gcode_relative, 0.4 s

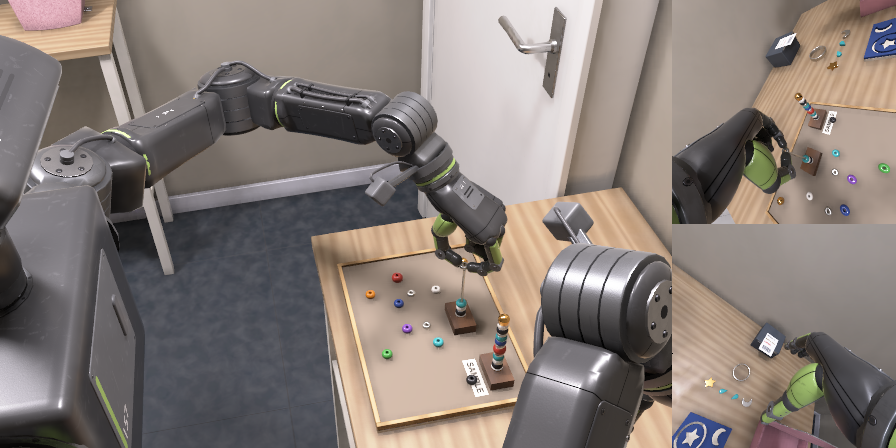R 573 -194 304, 0 0 -100, 100 0 0, 96, tips 15 -12 123, 21 106 124, 4 106 125, -13 107 122, -28 104 102. L 524 182 120, 0 0 -100, -76 65 0, 3, tips 18 -32 106, 19 -54 108, 7 -45 65, -10 -41 58, -21 -41 52. Base. Camera 271 -485 853, 9 73 -67, 98 -17 -5

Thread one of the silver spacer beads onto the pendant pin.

T2 G91 G1 X-0.8 Y0.4 Z-25.0 A0.0 B0.0 C0.0 S0.0
T2 M100 (ring) 0.2 -0.8 -1.0
